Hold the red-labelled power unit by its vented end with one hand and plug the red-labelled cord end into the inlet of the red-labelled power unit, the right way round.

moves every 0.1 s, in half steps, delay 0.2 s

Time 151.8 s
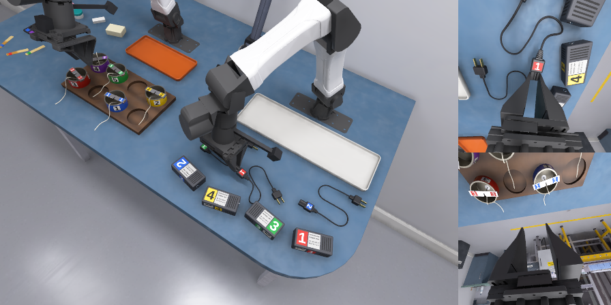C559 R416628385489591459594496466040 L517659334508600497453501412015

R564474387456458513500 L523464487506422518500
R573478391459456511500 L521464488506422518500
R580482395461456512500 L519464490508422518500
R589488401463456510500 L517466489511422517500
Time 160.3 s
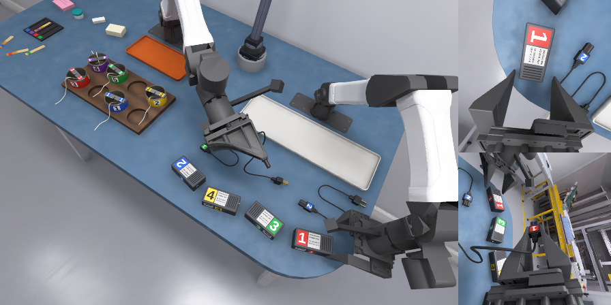C559 R524625321542526413487407466020 L564669292477596514523491597068

hold
hold
hold
L494512501503498503500
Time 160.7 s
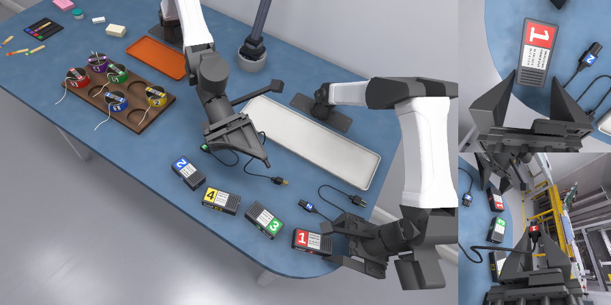C559 R524625321542526413487407466020 L564672293477596514523491597068

L488510497501496506500
L487510495501496506500
L489510495
L492510498502498502500
hold
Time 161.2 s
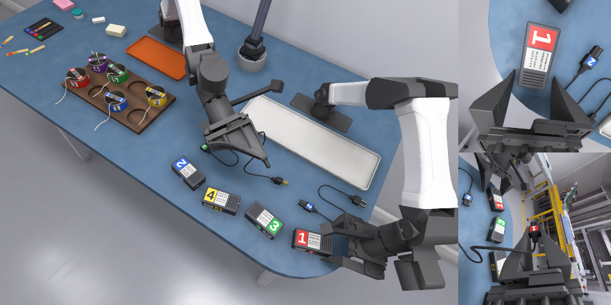C559 R523625321542526413487407466020 L563672292475596514521492597068

hold
L494508501502500502460
L494506501502500502460
L494506501502500502460
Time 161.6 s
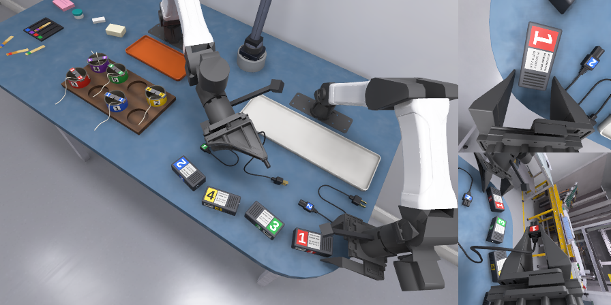C559 R523625321542526413487407466020 L563672292475596513521492597067

L494508501502498502460
L494506501502500502490
L493508503503500503490
L494506501502500502490
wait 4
R494476501 L492482498497500503500
L487454495490504506500
R492476498 L477414493479516512500
L467374491464530517500
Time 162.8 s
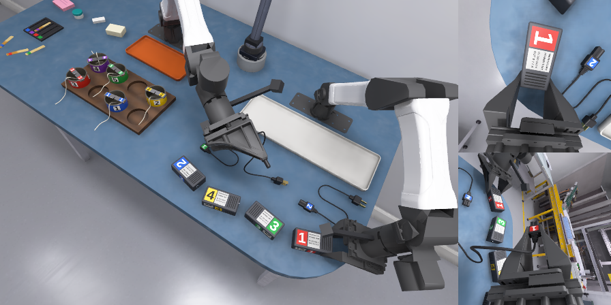C559 R524625321542526413487407466020 L563671292475596513522492597045

R495476497498504498500 L455356490451544520500
R495476495 L450362495444552523500
R495476495 L448382505446558521500
R497474493 L449398507447560519500
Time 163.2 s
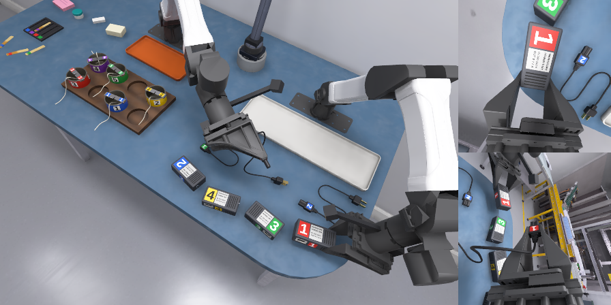C559 R524625321542527413487407465020 L559656291470595500541513590045

R496474491 L451412510447560517500
R500476492 L453418510447560517500
R502484492 L454426514448560515500
L453430516446560513500
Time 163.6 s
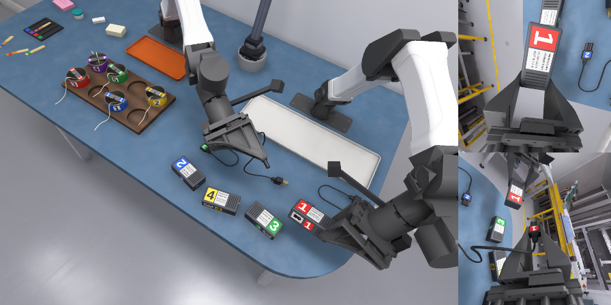C559 R524624320542526413486407466020 L551642292459590484568542561045

R498496491500502498500 L455434517445560510500
R500498492 L458436515445558510500
R502500490 L458440513443558510500
R500504490 L459442511443556508500
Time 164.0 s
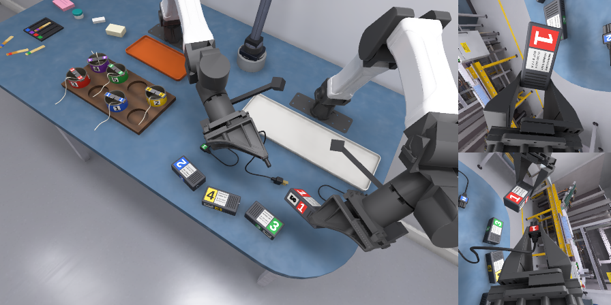C559 R524622320542525413486407467020 L545632294447581475581557515045

R502506490 L458442513441556508500
R500508490 L458440513439556507500
R504506491502500498500 L458440513439554507500
R500506490 L459440509437552507500
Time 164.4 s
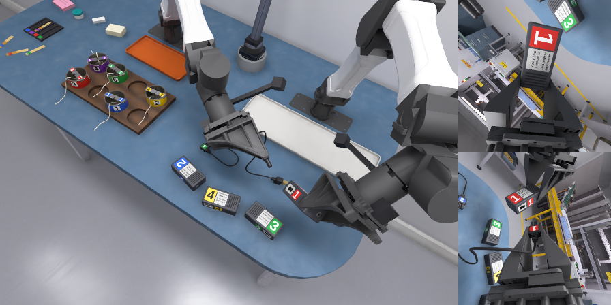C559 R524622319542525413486407467020 L538625296435569469575554461045

R504506493 L461442510439548505500
R505506495 L463446510445544507500
R503506495 L469452510454536506500
R500504492503502497500 L476458507464528506500
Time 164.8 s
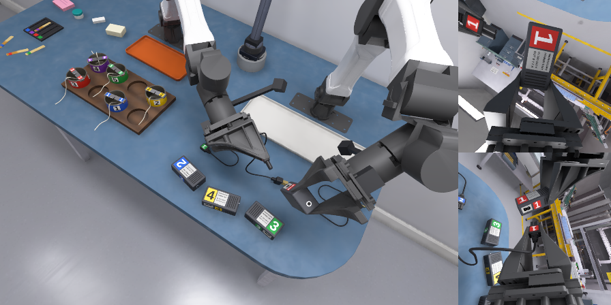C559 R524622318542525413486407467020 L533618297426559468560536429045

L482466506474516505500
hold
L491476504
hold
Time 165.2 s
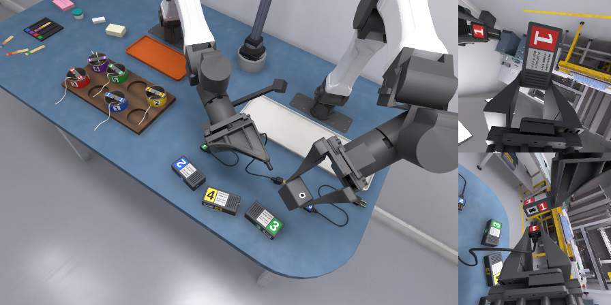C559 R524622318542525413485407466020 L530615297421554469549523416045

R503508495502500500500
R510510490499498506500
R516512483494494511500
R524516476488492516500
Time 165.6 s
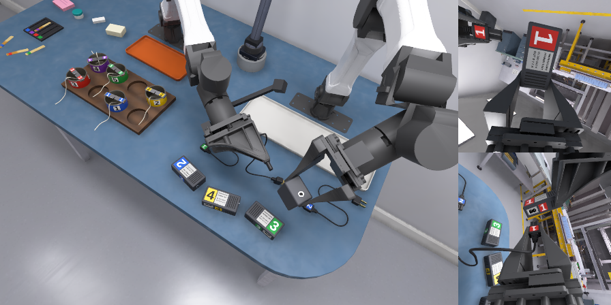C559 R525622317542525413487406467020 L530615297421554469549523416045

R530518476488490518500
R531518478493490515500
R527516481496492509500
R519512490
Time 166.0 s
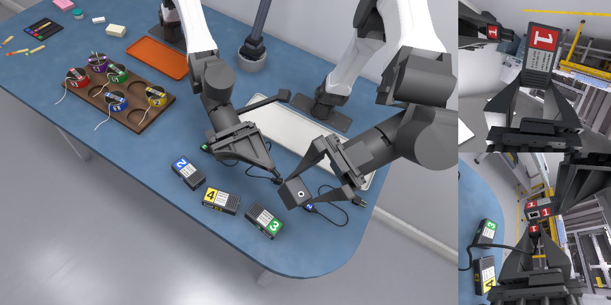C559 R529624313544523413498404473020 L530615297421554469549523416045

hold
hold
R511502498499510504500
R509498496501524506500
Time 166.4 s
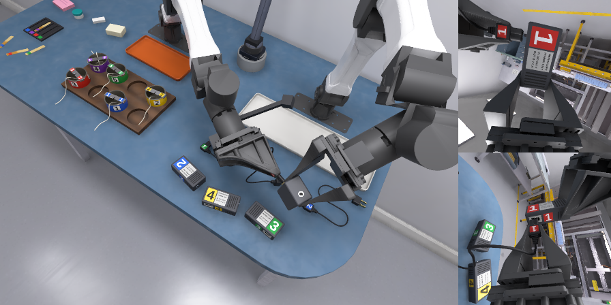C559 R530624312544523413498404474020 L530615297421554469549523416045

R509494498501530506500
R503486503499528504500
R501478504498518502500
R501478506
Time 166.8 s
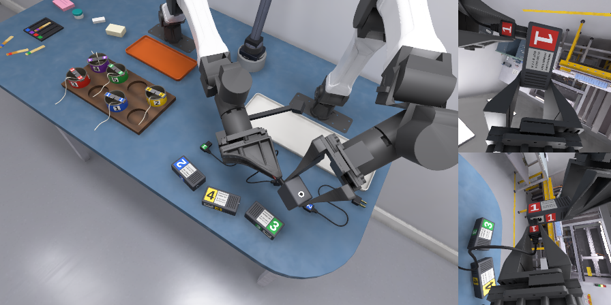C559 R530625311528525407498404474020 L530615297422554469549523416045

hold
R501474506498502498500
hold
hold
hold
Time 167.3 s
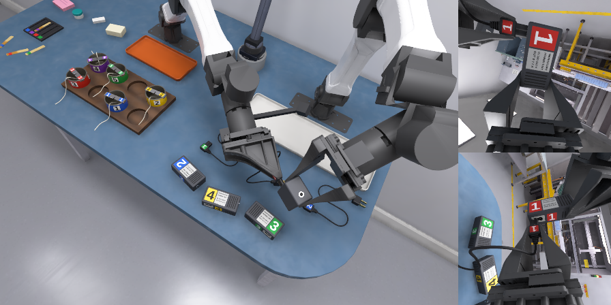C559 R530626311525526407498404473020 L530615297422554469549523416045

R501468504496500499500
R500466502
hold
R502462502494500499500
hold
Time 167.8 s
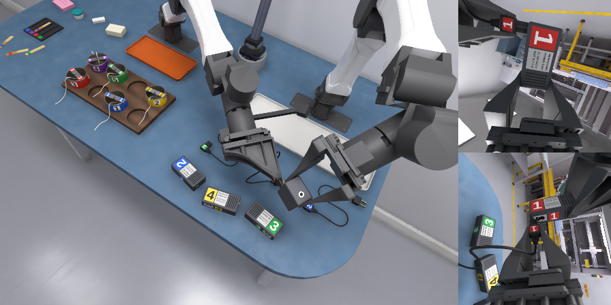C559 R530627311525527407499404472020 L530615297422554469549523416045

hold
R502450500490500498500 L491476502491506504500
R500440500488500497500
R500442500
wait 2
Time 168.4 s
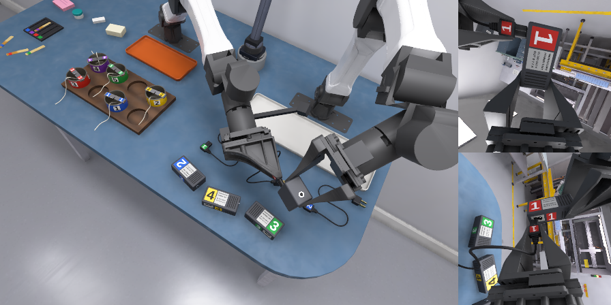C559 R530625311525526407499404473020 L530615297422554469548522415045

L491476502
L493478503
R500452500493500494500 L494482507496504501500
R500450500494502490500 L494488511498502500500
L494488509498502500500
R498458500493502492500 L492486508
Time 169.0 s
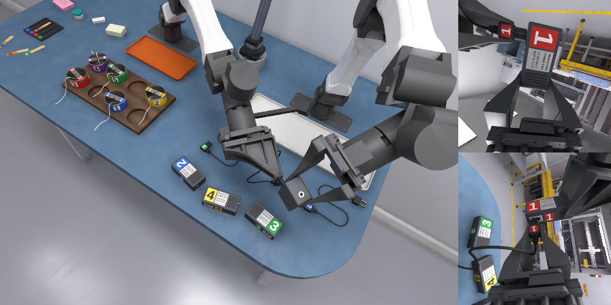C559 R530624310525525406498404473020 L530616298422554470548522415045

R500460500 L488484518502504502500
R502464502493500494500 L484484527505506505500
R502466500 L480482535508508508500
R506470501495500495500 L477480542512510509500
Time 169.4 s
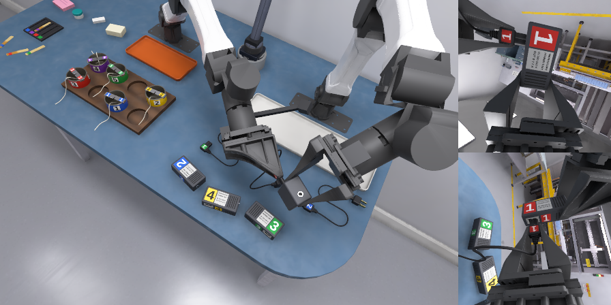C559 R530624310525525407496404473020 L530616298422555470549522416045

R502470500 L476480544
hold
R502470500495500497500 L476482544
hold
L478482542
R502466502492498500500 L484484527509504506500
R498462502490498506500 L491484512503500503500
R502464502490498506500 L492484510503498503500
R503464503491498504500 L491482514503500505500
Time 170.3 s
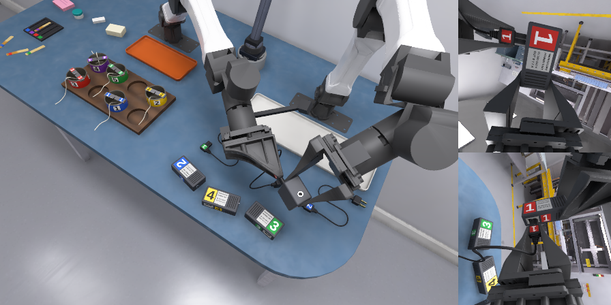C559 R530624310525525406499404474020 L530616298423556469550522416045

R500464502 L485482521505502507500
R502466500 L481482531508506508500
R502470500494498499500 L479482538512508511500
R504472501 L476480546514510511500
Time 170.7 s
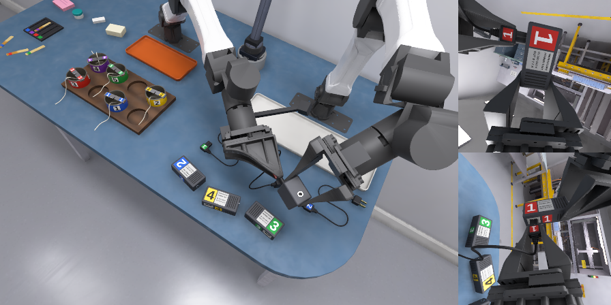C559 R531625311525525407501403474020 L530616298423556469551524417045

L476480546514510511500
R502472500
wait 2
R511484498497498497500 L464476572527514516500
R515494495499498496500 L452472600538518523500
R521506490501496496500 L441464630553524528500
R527518488499496496500 L430456661568530535500
